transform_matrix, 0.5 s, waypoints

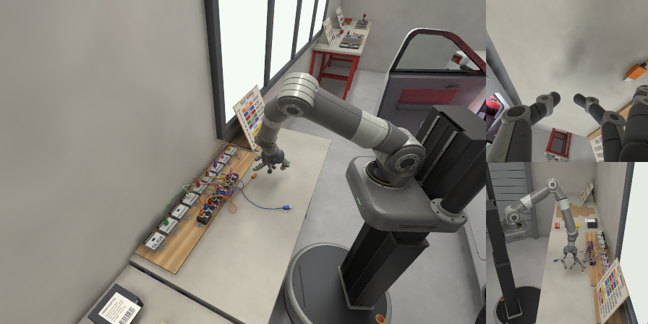R 390 -336 87, -29 -35 -89, 94 -30 -19, 24, tips 0 -25 176, 30 122 159, 0 23 178, -30 124 157. Base. Camera 528 639 951, 4 -76 -65, -100 -4 -1
matrix: 0.197 0.936 -0.291 0.390 0.887 -0.296 -0.353 -0.336 -0.417 -0.189 -0.889 0.087; gripper: 0.024; thumb: 0.000 -0.025 0.176; index: 0.030 0.122 0.159; middle: 0.000 0.023 0.178; ring: -0.030 0.124 0.157
base: 0.000 0.000 0.000

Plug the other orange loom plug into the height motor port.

matrix: 0.197 0.936 -0.290 0.392 0.887 -0.297 -0.354 -0.336 -0.417 -0.188 -0.889 0.050; index: 0.030 0.126 0.156; middle: 0.000 0.022 0.178
